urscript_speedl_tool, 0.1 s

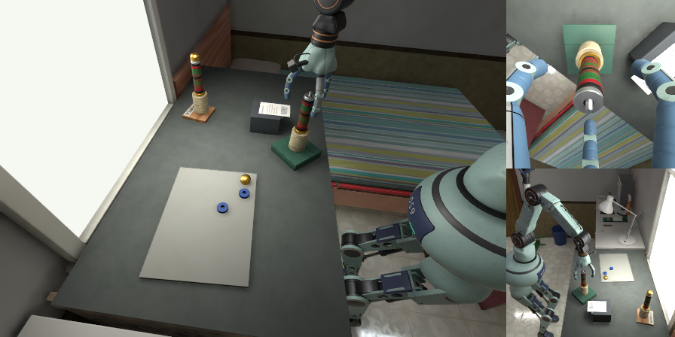R 177 357 602, 0 100 0, -11 0 99, 105, tips 0 -62 150, 52 29 151, -52 29 151. Base. Camera 573, 4 74 67, 100 -5 0

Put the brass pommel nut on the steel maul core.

speedl(in_tool([0.000, 0.000, 0.000, 0.00, 0.00, 0.00]), a=5)
rq_move(0)
set_thumb([0.000, -0.015, 0.002])
set_index([0.000, 0.000, 0.000])
set_middle([-0.015, 0.012, -0.007])
set_base([0.000, 0.000, 0.00])
